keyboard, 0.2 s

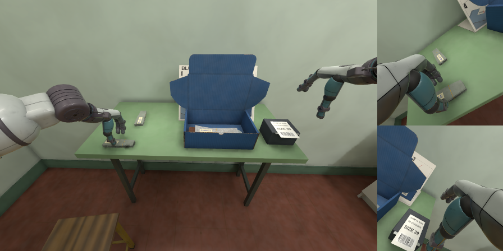R 461 248 491, 1 96 26, 4 -26 96, 119, tips 21 -14 152, 30 130 154, 6 130 154. L -316 419 483, -1 100 0, -6 0 -100, 52, tips 21 -22 153, 30 -94 155, 6 -95 154. Base. Head 2 37. Camera 1253, 0 60 80, 100 0 0

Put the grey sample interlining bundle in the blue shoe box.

L> a3 f5
